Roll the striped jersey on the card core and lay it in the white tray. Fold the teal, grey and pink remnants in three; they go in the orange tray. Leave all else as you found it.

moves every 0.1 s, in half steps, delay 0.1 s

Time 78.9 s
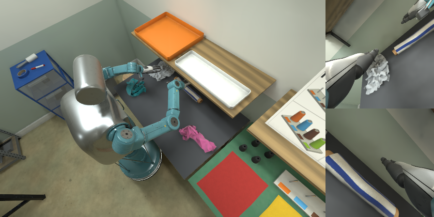C560 R516748438518598513578478558029t555604575i527643597m504653602e480707345 L441732459503600503430505429030t555396574i527356597m504347602e356710462

R490500517498500502500 L464490497495498505500
R494498511 L482496498
R497500504 L494500499
L500500500498498502500
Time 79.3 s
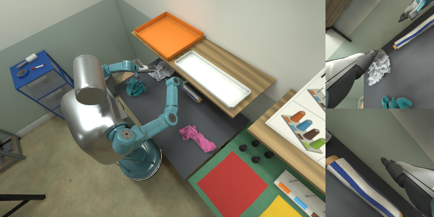C560 R514748442517598512578479558029t555604575i527643597m504653602e479706348 L434730458500600500431500428030t555396574i527356597m504347602e352708463

hold
L502500500500500500500
Rt503498501i499499502
Rt519481511i498491510m500494506
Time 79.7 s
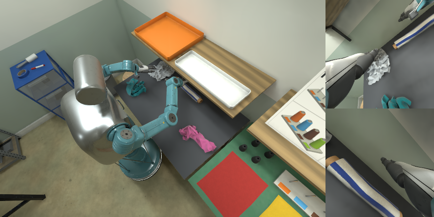C560 R514748441517598512578479558029t555604575i527643597m504653602e479706348 L434730458500600500431500427030t555396574i527356597m504347602e353708463

Rt522452530i496480518m500481515
Rt500424544i495472522m500466520
Rt457409540i496474517m500465516
Rt445427522i498480510m500475508
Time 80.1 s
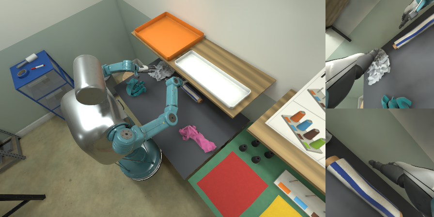C560 R514748441517598512578479559061t572548611i523621617m504627620e479706348 L434730458500600500431500427030t555396574i527356597m504347602e353708463

Rt458456505m500485503
Rt481480497
Rt489492498
Rt493497499 Lt503502501i500502502
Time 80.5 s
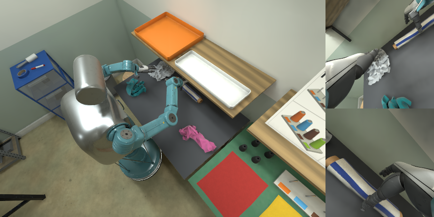C560 R514748441517598512578479559096t522489624i521602625m504607625e479706348 L434730458500600500431500427030t555396574i527356597m504347602e353708463

Lt519519511i498510510m500507506
Rt498500500 Lt521548530i496522520m500517515
Lt500576544i495529522m500534520
Lt457590540i496528517m500535517
